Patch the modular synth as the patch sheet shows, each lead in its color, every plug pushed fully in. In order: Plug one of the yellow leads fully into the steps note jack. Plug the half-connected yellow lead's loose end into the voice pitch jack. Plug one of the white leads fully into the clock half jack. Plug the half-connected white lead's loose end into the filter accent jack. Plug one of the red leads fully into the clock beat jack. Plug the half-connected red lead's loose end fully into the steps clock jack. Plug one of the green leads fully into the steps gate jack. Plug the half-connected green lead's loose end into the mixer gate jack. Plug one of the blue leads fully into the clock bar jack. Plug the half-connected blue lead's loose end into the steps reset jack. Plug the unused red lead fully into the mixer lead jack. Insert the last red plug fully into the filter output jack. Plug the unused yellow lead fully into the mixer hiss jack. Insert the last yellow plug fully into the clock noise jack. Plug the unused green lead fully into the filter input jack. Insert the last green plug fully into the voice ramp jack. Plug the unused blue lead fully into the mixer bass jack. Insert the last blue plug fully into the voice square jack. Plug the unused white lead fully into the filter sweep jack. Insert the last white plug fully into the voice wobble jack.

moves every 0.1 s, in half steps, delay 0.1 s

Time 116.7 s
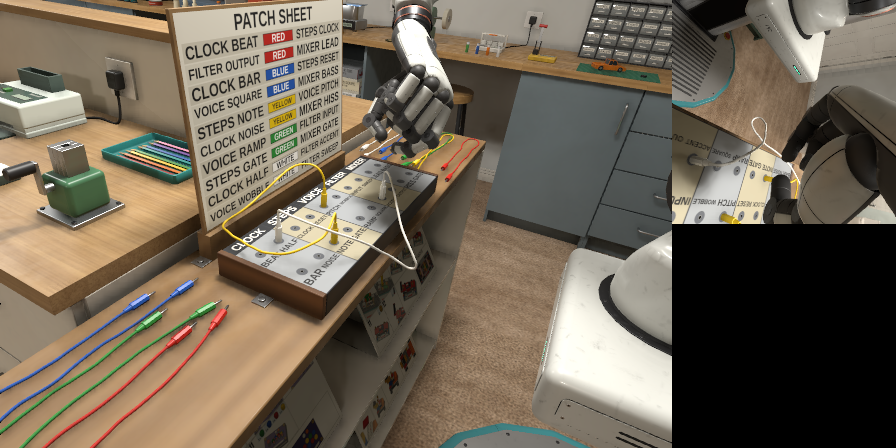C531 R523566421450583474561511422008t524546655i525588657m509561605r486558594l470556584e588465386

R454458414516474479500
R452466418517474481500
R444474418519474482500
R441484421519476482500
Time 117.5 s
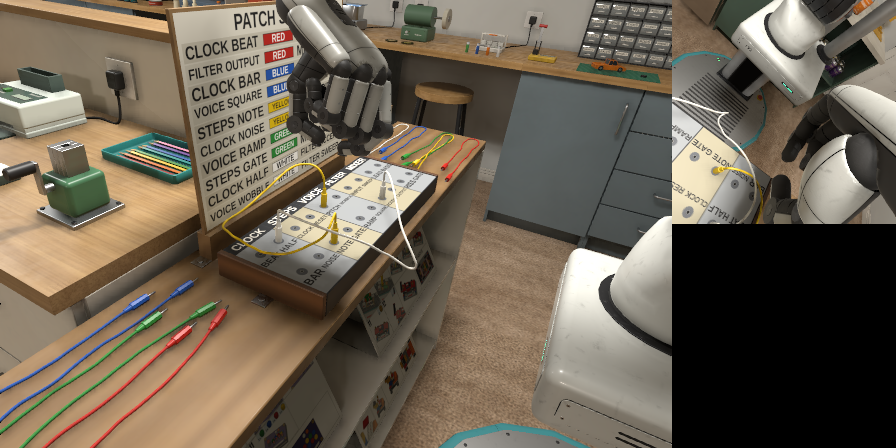C531 R499557386485599492588509453008t524546655i525588657m509561605r486558594l470556584e574465369

R424502421528486495500
R429510421530486496500
R435528418531488495500
R443546421527490493500
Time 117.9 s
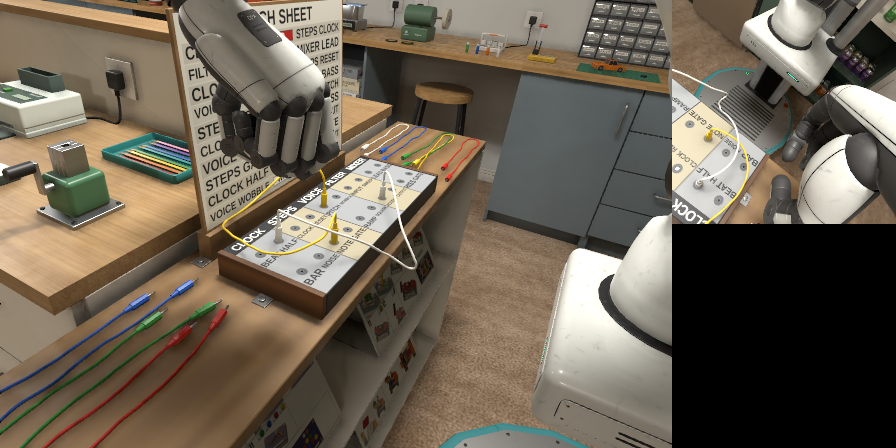C531 R483559370492599514593513466008t524546655i525588657m509561605r486558594l470556584e559472360

R453562431524492493500
R457576438523494495500
R460582441523494495500
R466584450520494498500
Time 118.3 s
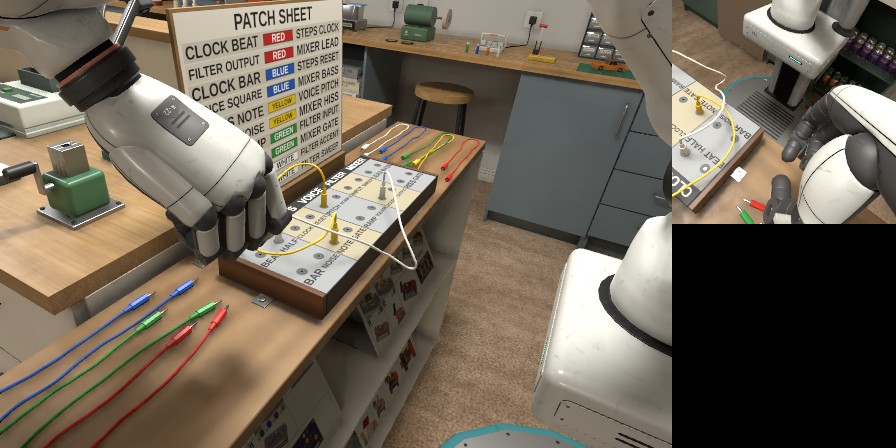C531 R473573356497594533596512474008t524546655i525588657m509561605r486558594l470556584e543486349

R474590461516496496500
R485584478510498496500
R493570493504498496500
R500546500
